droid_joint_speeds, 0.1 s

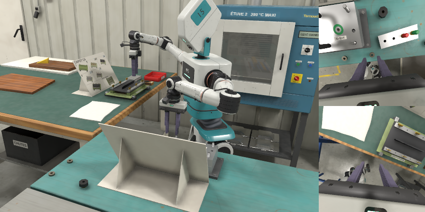R joints 136 68 -115 103 -70 105 -125, 401 -381 1123, 0 -1 -100, -37 -93 0, 57. L joints 100 74 -93 136 -84 92 -62, 313 276 984, 1 -1 -100, 83 -56 1, 41. Torso joints 387. Base. Camera 675 1489 1622, -22 -90 -37, -97 23 1

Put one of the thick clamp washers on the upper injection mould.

[-0.01, 0.00, 0.00, 0.00, -0.01, -0.01, -0.01, 0.55, -0.02, -0.03, -0.05, 0.00, -0.05, -0.05, 0.02, 0.68, 0.004, 0.000, 0.000, 0.00]
